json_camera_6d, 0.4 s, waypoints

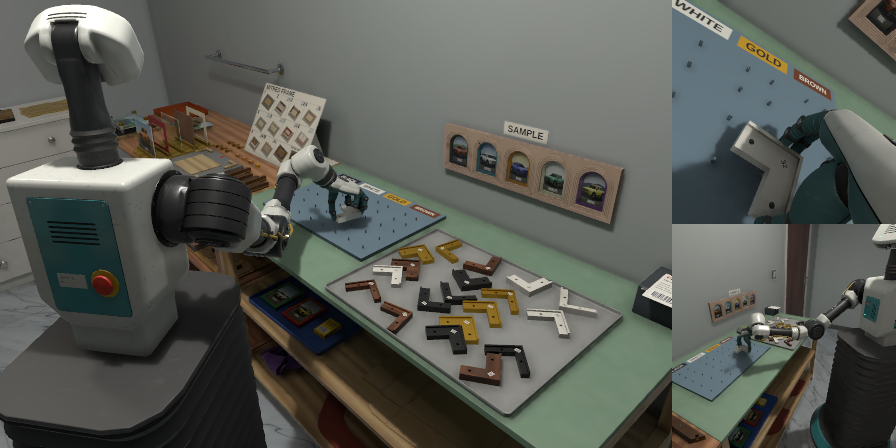R 32 -33 1515, 8 87 49, 90 -28 33, 69, tips 15 6 125, 24 90 125, 7 90 125, -10 42 56, -22 42 51. Base. Camera 754, -6 -88 -47
{"arm": {"position": [0.032, -0.033, 1.515], "rotation": [-0.422, -0.415, 0.806, 0.903, -0.275, 0.331], "gripper": 0.069, "thumb": [0.015, 0.006, 0.125], "index": [0.024, 0.090, 0.125], "middle": [0.007, 0.090, 0.125], "ring": [-0.010, 0.042, 0.056], "little": [-0.022, 0.042, 0.051]}, "base": [0.000, 0.000, 0.000]}

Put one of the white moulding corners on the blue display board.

{"arm": {"position": [-0.009, -0.050, 1.552], "rotation": [-0.765, -0.267, 0.587, 0.640, -0.427, 0.639], "gripper": 0.054, "thumb": [0.017, 0.042, 0.118], "index": [0.023, 0.071, 0.125], "middle": [0.006, 0.072, 0.122], "ring": [-0.010, 0.041, 0.057], "little": [-0.022, 0.042, 0.051]}, "base": [0.000, 0.000, 0.001]}
